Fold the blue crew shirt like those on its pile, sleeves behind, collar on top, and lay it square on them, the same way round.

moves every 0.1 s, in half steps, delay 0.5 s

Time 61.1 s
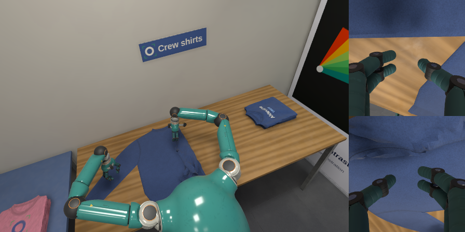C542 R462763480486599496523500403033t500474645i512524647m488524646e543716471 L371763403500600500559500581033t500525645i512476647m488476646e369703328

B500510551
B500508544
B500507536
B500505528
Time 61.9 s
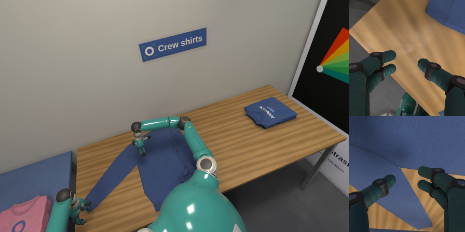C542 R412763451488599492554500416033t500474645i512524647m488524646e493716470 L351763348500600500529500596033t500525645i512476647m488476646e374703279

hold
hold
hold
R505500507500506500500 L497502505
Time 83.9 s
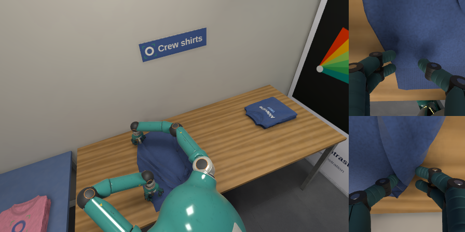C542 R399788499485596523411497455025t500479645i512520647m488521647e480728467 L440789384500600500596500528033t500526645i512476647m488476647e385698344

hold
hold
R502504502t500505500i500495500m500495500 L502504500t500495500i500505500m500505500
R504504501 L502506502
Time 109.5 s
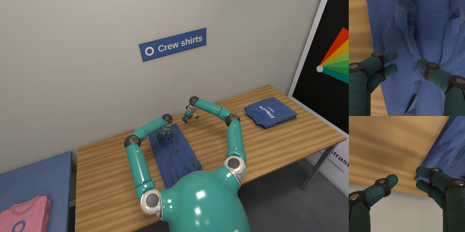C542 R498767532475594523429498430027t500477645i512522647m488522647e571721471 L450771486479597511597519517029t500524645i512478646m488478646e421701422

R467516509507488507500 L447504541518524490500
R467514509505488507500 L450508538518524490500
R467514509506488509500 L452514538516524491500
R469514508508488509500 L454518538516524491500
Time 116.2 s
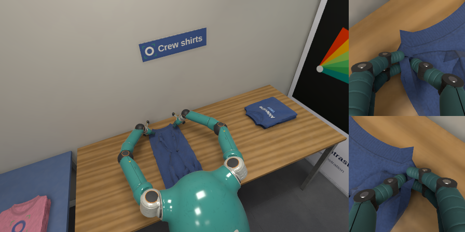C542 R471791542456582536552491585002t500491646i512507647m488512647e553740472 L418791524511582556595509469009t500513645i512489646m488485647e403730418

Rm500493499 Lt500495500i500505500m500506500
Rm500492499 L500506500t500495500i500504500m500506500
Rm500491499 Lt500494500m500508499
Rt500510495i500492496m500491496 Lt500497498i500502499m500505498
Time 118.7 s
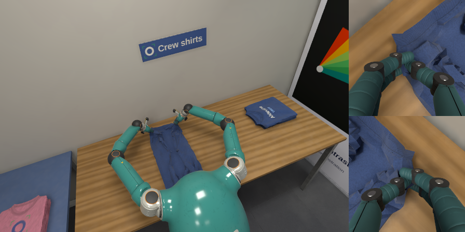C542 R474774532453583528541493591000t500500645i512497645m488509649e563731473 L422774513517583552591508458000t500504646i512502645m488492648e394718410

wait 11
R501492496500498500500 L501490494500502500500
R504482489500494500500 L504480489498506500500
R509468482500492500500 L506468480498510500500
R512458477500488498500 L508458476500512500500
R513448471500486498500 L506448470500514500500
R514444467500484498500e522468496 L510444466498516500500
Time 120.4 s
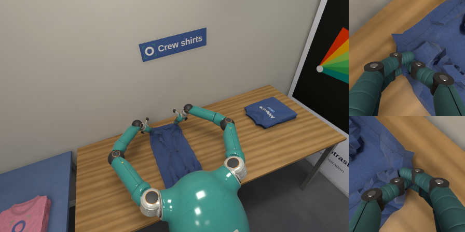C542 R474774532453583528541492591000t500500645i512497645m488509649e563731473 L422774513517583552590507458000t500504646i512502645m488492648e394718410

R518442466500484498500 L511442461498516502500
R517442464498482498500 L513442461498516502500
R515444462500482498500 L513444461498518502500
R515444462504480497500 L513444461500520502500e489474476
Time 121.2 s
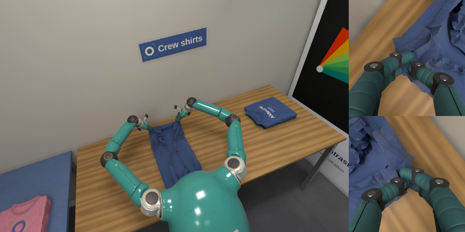C542 R480754520450584518522492597000t500500645i512497645m488509649e571722472 L426754500526584547581508441000t500503646i512502645m488492648e389710402

R515454462504480497500 L515454460501518504500
R514460467504484497500 L511460465501516504500
R509472476504488497500 L509470474501514504500
R504478481502492500500 L507478482500510502500
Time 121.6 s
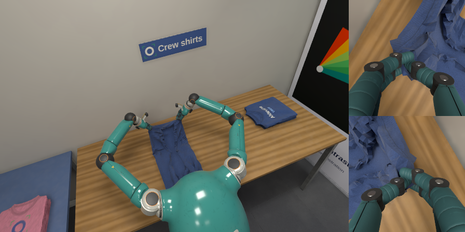C542 R483743511448584514508489599000t500500645i512497645m488509649e575717470 L429743491530585544570511430000t500503646i512502645m488492648e387704397

R502488489500494500500 L504490491
hold
L500500500
hold
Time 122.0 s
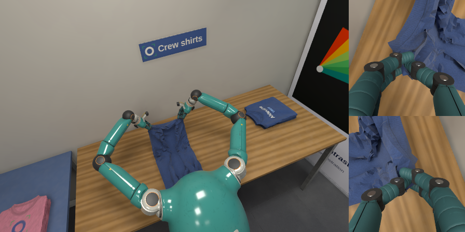C542 R486733503449585510494485599000t500500645i512497645m488509649e578713469 L432733483533585541560515421000t500503646i512502645m488492648e385701393

hold
hold
hold
hold
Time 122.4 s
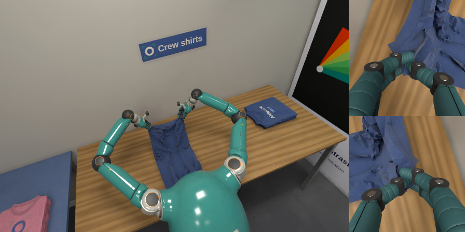C542 R487731501448585508490485598000t500500645i512497645m488509649e578712468 L433731482534585540557515419000t500503646i512502645m488492648e385700392

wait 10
B496500500
B486500500
B473500500
B460500501
B450500501
B442500500
B438500500
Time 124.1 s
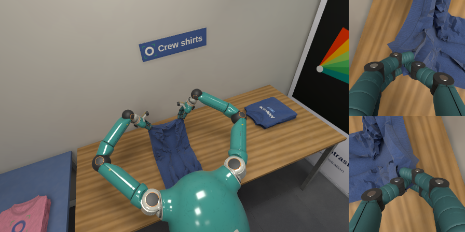C542 R487732501449585508490485598000t500500645i512497645m488509649e579712468 L433732481534585540557515419000t500503646i512502645m488492648e385700391

B437500500
B440500501
B445500501
B453500500
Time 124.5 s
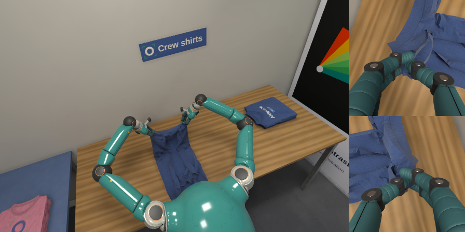C542 R494731480448585508490485598000t500500645i512497645m488509649e586712447 L440731461534585540557515419000t500503646i512502645m488492648e393700370

B463500500
B475499500
B489499500
R499504506
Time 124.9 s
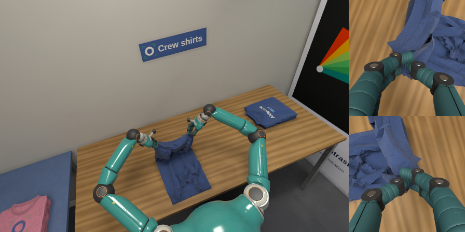C542 R502731458448585508490485598000t500500645i512497645m488509649e593712428 L448731438534585540557515420000t500503646i512502645m488492648e400700351

hold
hold
hold
hold
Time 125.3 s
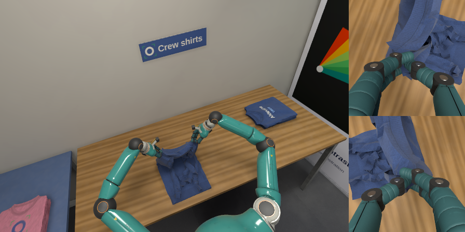C542 R508731444448585508490485598000t500500645i512497645m488509649e599712412 L454731424533585540558515420000t500503646i512502645m488492649e406700335

hold
hold
hold
hold
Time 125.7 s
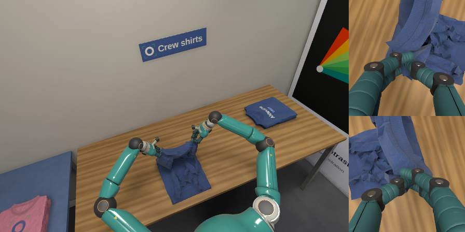C542 R508731445448585508490485598000t500500645i512497645m488509649e599712412 L453731425534585540558515420000t500503646i512502645m488492649e406700335

hold
hold
hold
hold
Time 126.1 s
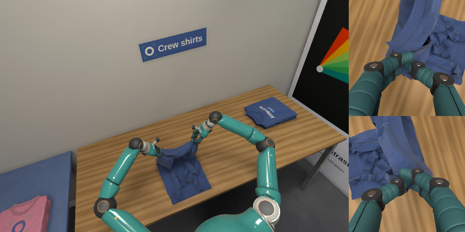C542 R508731445448585508490485598000t500500645i512497645m488509649e600712412 L453731425534585540557515420000t500503646i512502645m488492649e406700335

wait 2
R502500500504500501500 L500500498504500501500
R502500498511500504500 L500500498511500504500
R503502495518500507500 L499502496518500507500
R503502495522500510500 L499502494522500510500
R505502497529500511500 L498502492529500511500
R507504495531500512500 L498504492531500512500
R505504493533500512500 L498504492533500512500
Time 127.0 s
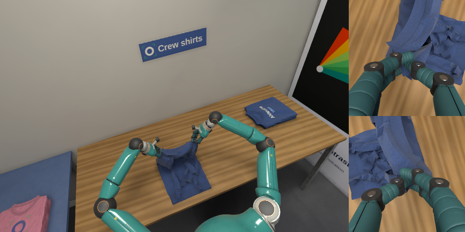C542 R508731445448585509490484598000t500500645i512497645m488509649e600712412 L454731425533585541557516420000t500503646i512502645m488492649e406700335

R505506493533500512500 L500506492533500512500
R505506493533500512500 L500506490533500512500
R505506495531500514500 L500506492533500512500
R505506493531500514500 L500506492533500512500
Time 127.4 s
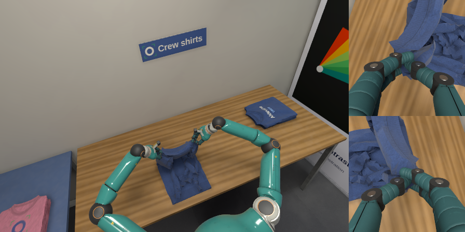C542 R508732445442578525492464593000t500500645i512497645m488509649e610714409 L453732424527578557555536425000t500503646i512502645m488492649e401701326

R505506493533500512500 L501508494533500512500e489510474
R503508493533500512500 L501506494533500512500
R503508493533500512500e526514487 L503506493533500512500
R503508493533500512500e522518489 L503508493533500514500
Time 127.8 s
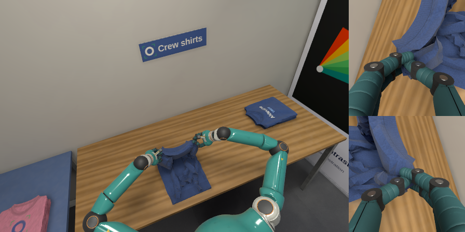C542 R509733444437566541496445583000t500499645i512497645m488509649e616716406 L453733423521566572552555435000t500503646i512502645m488492649e398703320

R502508491533500512500e518524490 L501508494533500514500e495518495
R503508493533500514500 L501506494535500511500e489536494
R503508493533500514500 L505508493533500512500e486558501
R501510494524500509500t500516491i500490494m500482491 L513510495524502509500t500483490i500511494m500519491e486582511
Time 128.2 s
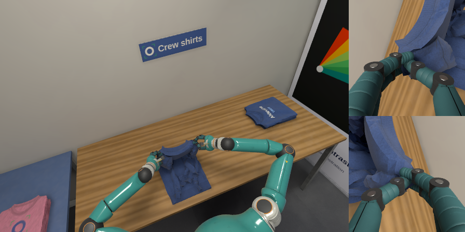C542 R510734443431546556503424565000t500499645i512497645m488509649e624720402 L453734421516546588545576453000t500503645i512502645m488492649e395707314

R502502498517500505500t500514492i500491495m500483492e502516498 L512502498518502507500t500483491i500510495e490598512
R502502498513500504500 L497504496513498506500t500484492m500518492e493612504
R502504498511500504500 L500504498511500504500e501620506
R502504498511500504500 L504504499511502504500e512630508
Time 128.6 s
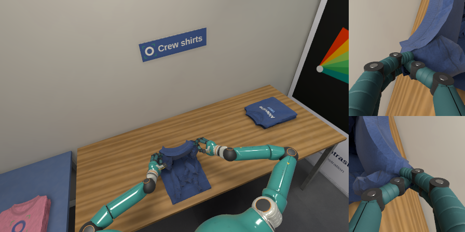C542 R510735441428527564509412547000t500499645i512497645m488509649e627724401 L454735420513527595538587470000t500503645i512502645m488492649e393711313

R502504498511500506500 L495504497513498504500e525642503
R502504498514500507500 L495502495517498505500e554672506
R501506496518500507500 L495506495517498505500t500481489i500512493m500521490e587696505
R501506496520500506500 L493510495518498507500t500478486i500515491m500523488e613688504
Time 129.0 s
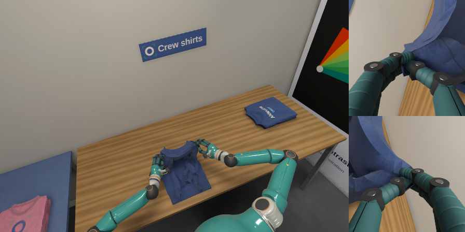C542 R511736440427514567514407534000t500499645i512497645m488509649e628729400 L456736419513514598533593483000t500503645i512502646m488492649e391731314

R503506495522500508500 L495510495522498510500t500476484i500517490m500526486e634666496
R503510493529500511500 L499512494529498511500t500473482i500519489m500528485e637638483
R503510493533500514500 L503512493533498512500t500474482i500518489m500527485e616598467
R504512491533502514500t500516491i500490494m500481491 L504514491535498513500t500479488i500513493m500523489e583564457
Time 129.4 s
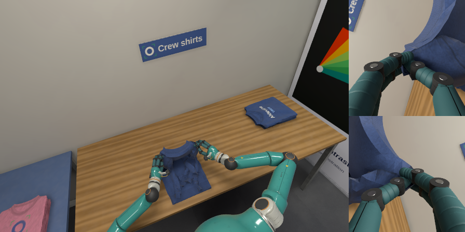C542 R511737440426503567518405524000t500499645i512497645m488509649e629735400 L456736419513503599530595493000t500503646i512502646m488491649e402773316

R504512489533502512500t500514492i500491495m500483492 L504512491535498513500t500485492i500508496m500518492e554542455
R504512491533500512500 L504514489533500512500e533528459
R504512491533500514500 L504512489533500512500i500509495e517516462
R504514489535500513500 L504512489533500514500e508508468
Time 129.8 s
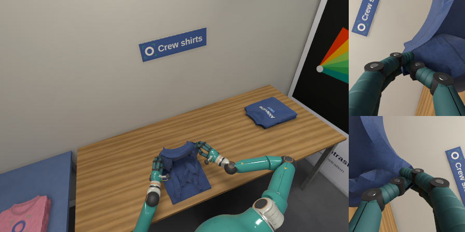C542 R511737439426489566523403509000t500499645i512497645m488509649e629743399 L455738418513489599525597507000t500502645i512503645m488492649e422797314

R504512489533500512500 L506512491533500512500
R504512491529500511500 L504512491529500511500
R504508491524500509500 L502508491524500509500
R503506493518500507500 L503506493518500507500
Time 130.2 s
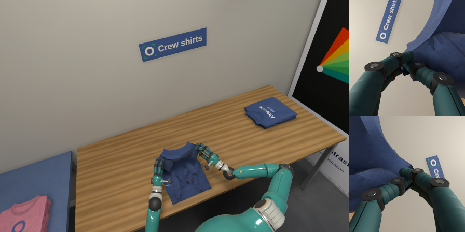C542 R512740436428467561532406486000t500499645i512497645m488509649e629757396 L456740415514466593516594531000t500503645i512502646m488491649e435807305

R501504496511500504500 L501504496511500504500
hold
hold
hold
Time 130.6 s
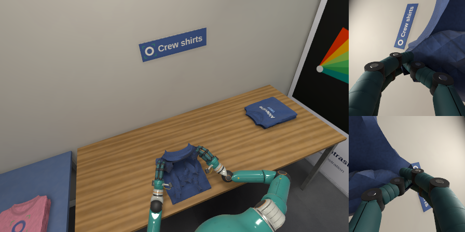C542 R513742434432447551540415465000t500499645i512497645m488509649e627769392 L457742413517447583508585552000t500503645i512502646m488491649e436809300

hold
hold
L502500502
R500498502
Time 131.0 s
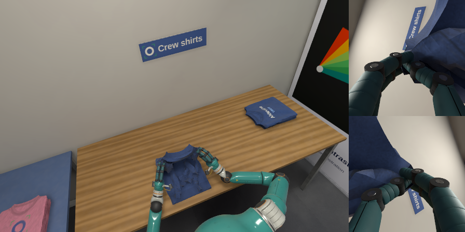C542 R514743433434441546542420458000t500499645i512497645m488509649e625771392 L457743412519441578505580560000t500503645i512502646m488491649e436808299

L500500502
hold
hold
hold
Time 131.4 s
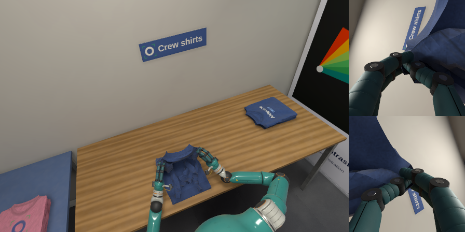C542 R514743433434441546542420458000t500499645i512497645m488509649e625771392 L457743412519441578505580560000t500503645i512502646m488491649e436808299

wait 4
R500500500496500499500 L500498500496500499500
R500498500489500496500 L500498500489500496500
R502496500482500493500 L500496500482500493500
R502494498478500492500 L500494500478500492500
R500494498474500491500 L500494500473500489500
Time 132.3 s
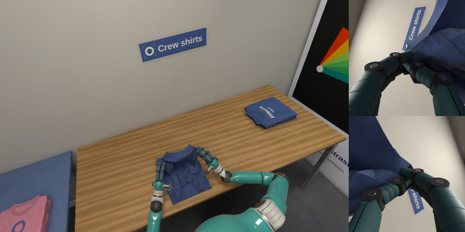C542 R514743433434441546542420458000t500499645i512497645m488509649e625771392 L457743412519441578505580560000t500503645i512502646m488491649e436808299

R498494500471500487500 L502496498471500487500
R500496498469500488500e513446516 L500496498469500488500
R500496498467500488500 L500496500467500488500
R500496500467500488500 L500496500467500488500t500483491i500511494m500519491e511500537
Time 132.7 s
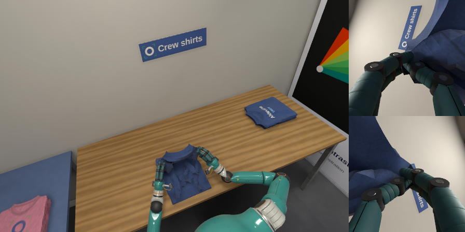C542 R514742433432448552540415466000t500499645i512497645m488509649e628769391 L457742412517448584508585552000t500503645i512502646m488491649e437809299

R500498500467500486500 L502496498467500488500t500485492i500510495m500518492
R500498498467500486500 L500496498467500488500
R500498498467500488500t500516491i500490495m500481491 L500496500467500488500t500483491i500511494m500519491
R500498500467500488500t500515492m500482492 L500500500467500488500t500480488i500513492m500522489
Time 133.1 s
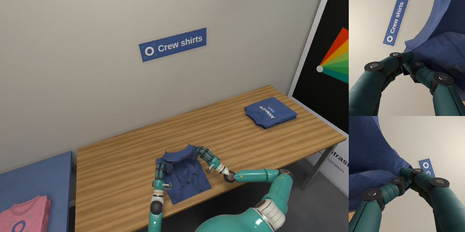C542 R514742433429463560533407483000t500499645i512497645m488509649e630762393 L457742412514463592515593535000t500503645i512502646m488491649e439810301

R500498500467500488500t500514492i500491495m500483492 L500500498469500488500t500483491i500511494m500519491
R500500498469498486500t500516491i500490494m500481491 L500500498467500486500t500480488i500513492m500522489e490472561
R501502496469498486500t500514492i500491495m500483492 L502500498467500486500t500477485i500515491m500524487
R502504498467500488500t500517490i500489494m500480490 L504500497467500488500t500474483i500518489m500527485
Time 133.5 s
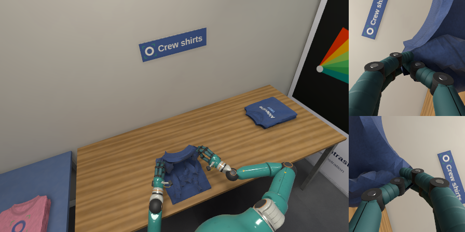C542 R514741433427486566524403506000t500499645i512497645m488509649e631749397 L457742412512485598523597512000t500503645i512502646m488491649e440808310

R502504498467500488500m500481491 L502502498467500488500t500475484i500517490m500526486e467454551
R502504498467500486500t500516491 L501502496467500488500m500527486e456446543
R501504496467500486500 L501504496467500488500t500472481i500519488m500529484e452442538
R501504496467500488500t500518489i500487493m500479490 L501504496467500488500t500475483i500517490m500527486e456442533
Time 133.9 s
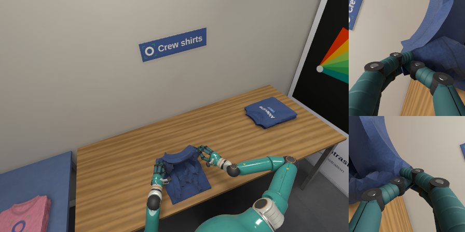C542 R513742433426508567516406529000t500500645i512497645m488509649e631738398 L457742412512508599532594489000t500503645i512503645m488491649e437803321

R503506495467500488500t500514492i500491495m500483492 L503504495467500488500t500476484i500516490m500526486e459442529
R498500502504500501500 L500504500500500498500t500475483
L500508502498500498500
hold
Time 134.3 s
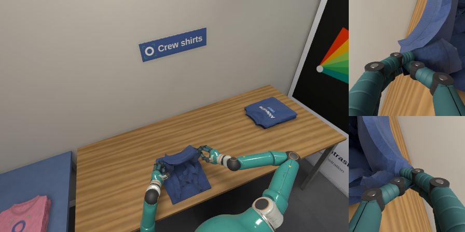C542 R514743433428530562508414551000t500500645i512497645m488509649e631728399 L457743411514530594540585467000t500502645i512503645m488492649e431794333

hold
L500498500
Lt500477485i500515491m500525487
Lt500482490i500510494m500520490
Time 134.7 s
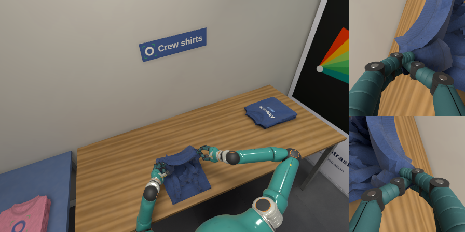C542 R514744432430543557503422562000t500500644i512497645m488509649e630724399 L458744411515539591544580458000t500502645i512503645m488492649e427789335

Lt500485492i500508496m500518492
hold
Li500509495
hold
hold
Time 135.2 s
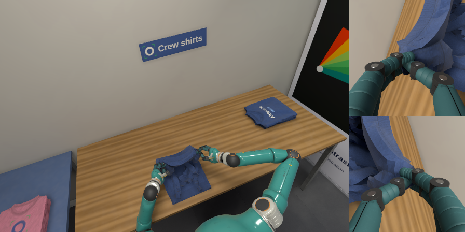C542 R514744432429539559504419559000t500500644i512497645m488509649e630725399 L458745411515540591544580458000t500503645i512502646m488491649e427789335

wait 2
Le491496498
Le462480485
Le433462472
L498500500e424450466
Le426444464
L502498500t500483491i500511494m500519491e432438465
L500498500e436432466
L500498500t500485492i500510495e440428467
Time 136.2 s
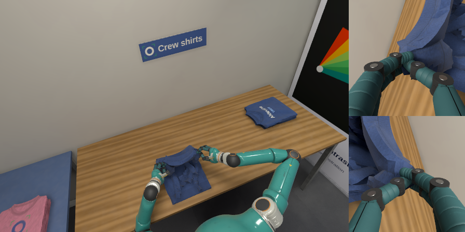C542 R514744432429539559504420559000t500500644i512497645m488509649e630725399 L458745411515540591543580458000t500503645i512502646m488491649e420785333

Lm500518492e449426469
Le455422468
L500498500502502502500e461420469
Le470420473
